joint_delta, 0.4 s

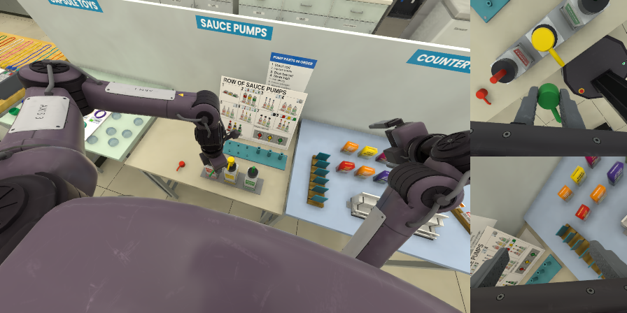R joints 6 -2 9 135 18 -101 23, 494 -289 1192, 64 0 -77, -58 -65 -49, 110. L joints 82 49 -103 118 -75 -14 115, 373 179 998, 0 0 -100, -68 -73 0, 28. Torso joints 889. Base. Camera 119 22 1583, 47 15 -87, 31 -95 0

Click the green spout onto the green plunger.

R497498501501501502497500 L616289428396539610703486 T501 B500500500
